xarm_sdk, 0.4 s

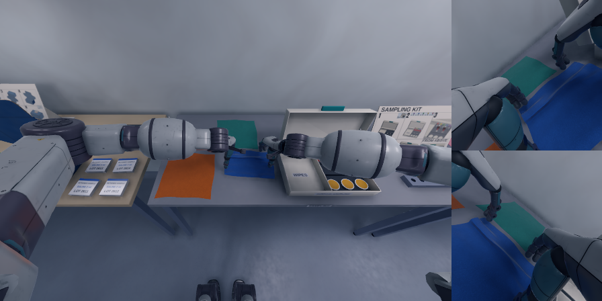R 624 -214 39, 5 1 -100, 97 22 5, 84, tips 21 6 154, 30 110 155, 6 110 154. L 619 -15 44, -4 1 -100, -97 22 4, 98, tips 21 0 153, 30 -116 155, 6 -120 154. Base. Head 0 50. Camera 134 0 672, 64 0 -77, 0 -100 0
right.set_servo_cartesian([623.8, -214.4, 39.1, 177.0, 0.4, 102.9])
right.set_gripper_position(599)
right.move_thumb(21.3, 5.7, 153.5)
right.move_index(30.1, 109.8, 154.7)
right.move_middle(5.6, 110.0, 154.2)
left.set_servo_cartesian([618.7, -14.9, 44.1, 177.8, -0.1, -102.7])
left.set_gripper_position(698)
left.move_thumb(21.5, 0.0, 153.3)
left.move_index(30.1, -116.3, 154.7)
left.move_middle(6.2, -119.8, 154.4)
base.move(0.0, 0.0, 0.0)
head.move(0.0, 50.0)

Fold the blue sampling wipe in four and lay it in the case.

right.set_servo_cartesian([627.6, -214.9, 43.5, 177.5, 0.3, 102.4])
right.set_gripper_position(443)
right.move_thumb(21.4, 17.2, 153.5)
right.move_index(30.1, 97.2, 154.7)
right.move_middle(5.6, 96.3, 154.2)
left.set_servo_cartesian([626.8, -17.8, 44.0, 178.7, 0.2, -104.7])
left.set_gripper_position(465)
left.move_thumb(21.4, -18.3, 153.2)
left.move_index(30.0, -98.1, 154.6)
left.move_middle(6.2, -102.0, 154.1)
base.move(0.1, 0.1, 0.0)
head.move(-0.1, 50.0)
